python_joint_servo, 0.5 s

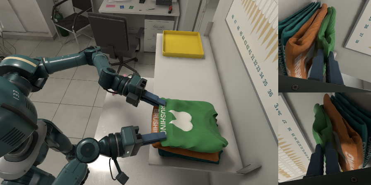R joints 101 37 -88 101 -152 49 -13, 645 -72 1339, 94 31 -15, -16 1 -99, 6. L joints 85 31 -67 98 -152 53 -33, 648 49 1339, 92 -36 -16, 16 -2 99, 6. Torso joints 507. Base. Camera 593 -281 1813, -4 62 -78, 100 6 0
right.servo_j([1.768, 0.639, -1.542, 1.757, -2.650, 0.851, -0.234])
right.gripper.move(0.006)
left.servo_j([1.483, 0.539, -1.166, 1.713, -2.645, 0.929, -0.571])
left.gripper.move(0.006)
torso.move(0.507)
base.move(0.000, 0.000, 0.000)

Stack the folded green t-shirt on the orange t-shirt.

right.servo_j([1.773, 0.659, -1.544, 1.816, -2.582, 0.905, -0.237])
right.gripper.move(0.004)
left.servo_j([1.477, 0.561, -1.166, 1.774, -2.597, 0.990, -0.561])
left.gripper.move(0.004)
